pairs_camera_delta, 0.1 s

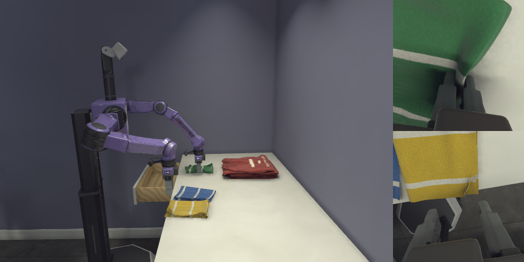R -129 283 1248, 3 98 21, -2 21 -98, 50. L 17 272 1777, 3 97 26, -2 26 -97, 12. Base. Camera 1456, -3 -98 -21

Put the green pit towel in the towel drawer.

R: position x=+0 y=+0 z=+0 | L: position x=-3 y=-29 z=+1 rotation rx=+6.3 ry=-0.3 rz=+0.0 grip=-9 | base forward=+0 left=+0 turn_left=+0.0
